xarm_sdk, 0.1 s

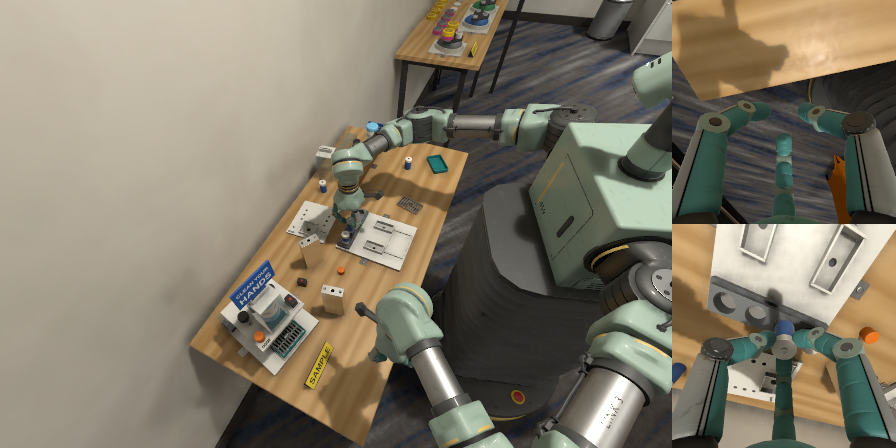R 570 -134 86, 0 1 -100, 41 91 0, 20, tips 0 -18 145, 16 9 145, -15 9 146. L 420 274 140, 0 0 -100, 0 -100 0, 34, tips 0 25 147, 22 -12 147, -22 -13 147. Base. Camera 466 485 884, 15 -59 -79, -99 -15 -7
right.set_servo_cartesian([570.5, -133.9, 86.3, 179.7, -0.2, 156.1])
right.set_gripper_position(119)
right.move_thumb(0.0, -17.7, 145.4)
right.move_index(16.0, 9.1, 145.2)
right.move_middle(-15.5, 8.7, 145.5)
left.set_servo_cartesian([419.6, 273.8, 140.3, 180.0, 0.1, 0.0])
left.set_gripper_position(203)
left.move_thumb(0.0, 25.1, 146.5)
left.move_index(21.6, -12.4, 146.8)
left.move_middle(-21.7, -12.6, 146.7)
base.move(0.0, 0.0, 0.0)

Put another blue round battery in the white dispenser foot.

right.set_servo_cartesian([570.7, -135.3, 86.0, 179.8, -0.2, 156.1])
right.set_gripper_position(30)
right.move_thumb(0.0, -5.1, 139.5)
right.move_index(-0.1, -0.7, 136.2)
right.move_middle(0.3, -0.3, 136.5)
left.set_servo_cartesian([419.5, 273.5, 140.4, 180.1, 0.1, 0.0])
left.set_gripper_position(204)
left.move_index(21.9, -12.5, 146.9)
left.move_middle(-22.0, -12.7, 146.8)
